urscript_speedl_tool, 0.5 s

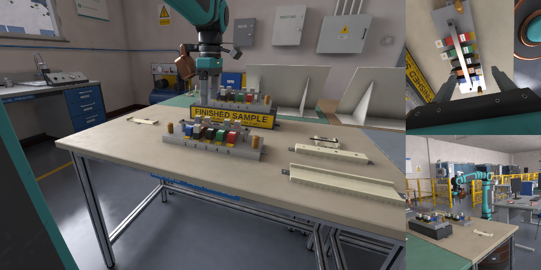R 22 125 599, 0 100 1, -38 1 -93, 80. Base. Camera 1107, 0 39 92, 100 -1 0

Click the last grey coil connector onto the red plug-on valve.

halt
